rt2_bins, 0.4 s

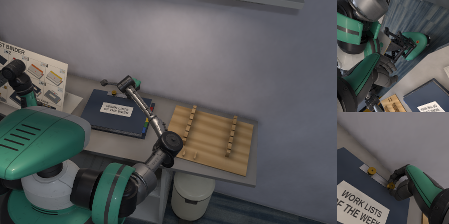R 653 -35 916, 4 1 -100, 99 15 4, 14, tips 9 31 123, 25 58 124, 7 61 125, -10 42 56, -22 41 52. L 300 167 1099, 38 -43 -82, 91 2 41, 12, tips 15 -33 124, 21 -60 125, 4 -60 125, -12 -61 122, -27 -63 109. Base. Camera -311 -416 2050, 62 12 -77, 24 -97 5

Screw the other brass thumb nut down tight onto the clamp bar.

0 127 128 128 128 128 79 255 131 129 127 128 129 129 128 127 128 127 129 128 128 129 127 128 128 128 128 128 128 224 128 128 128 128 128 128 128 128 128 128 128 128 128 128 128 128 128 128
